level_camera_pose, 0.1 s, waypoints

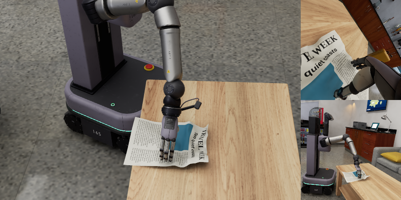R 12 1241 1139, -6 100 -1, -18 -2 -98, 81, tips 14 -6 103, 18 89 104, 3 89 105, -11 90 102. Camera 1699, -3 67 74, 100 5 0
R503810535494600499482498402081t500500500i500500500m500500500r500500500

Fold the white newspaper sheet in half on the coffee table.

R503800535494600499483498401081t499496500m500501500
